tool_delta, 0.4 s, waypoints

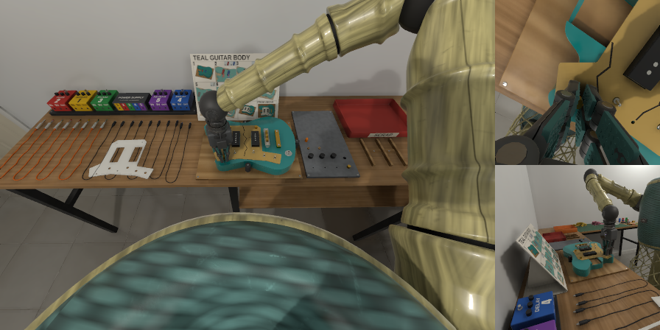R -97 555 436, 0 100 0, 96 0 28, 8. Base. Head 7 55. Camera 635, 0 82 57, 100 0 0

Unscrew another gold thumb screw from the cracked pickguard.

R499500500500500403492 B500500499 E500500
